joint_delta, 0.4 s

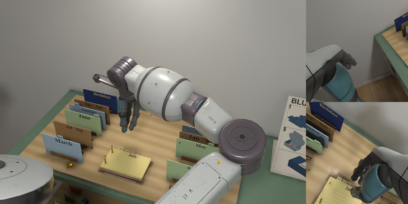R joints 153 42 -100 106 96 -90 73, 696 -122 168, -38 4 -92, 90 -19 -38, 14, tips 21 41 153, 34 75 155, 9 75 154. L joints 86 73 -9 113 76 -101 25, 631 492 243, 0 0 -100, -100 0 0, 119, tips 21 13 152, 30 -130 154, 6 -130 154. Torso joints 278. Base. Camera -190 -407 985, 78 16 -61, 21 -98 1

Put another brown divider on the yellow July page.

R494417538568356513643501t500500500m500501500 L501500501500501500500500 T499 B500500500
